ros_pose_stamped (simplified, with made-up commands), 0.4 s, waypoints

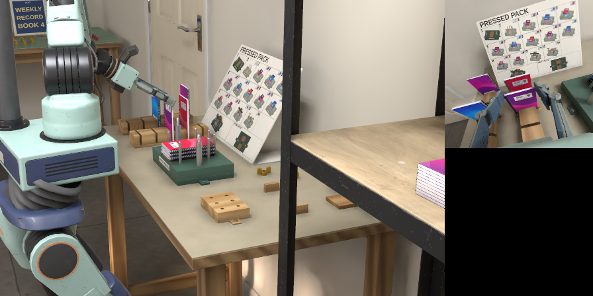R 438 377 141, 83 -11 -54, -13 -99 0, 78. Camera -421 -1491 662, 47 82 -32, 87 -49 0
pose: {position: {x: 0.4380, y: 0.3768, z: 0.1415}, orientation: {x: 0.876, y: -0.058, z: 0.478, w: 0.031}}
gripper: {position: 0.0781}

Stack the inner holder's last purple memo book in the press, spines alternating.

pose: {position: {x: 0.4434, y: 0.3639, z: 0.2710}, orientation: {x: 0.895, y: -0.059, z: 0.441, w: 0.026}}
gripper: {position: 0.0721}
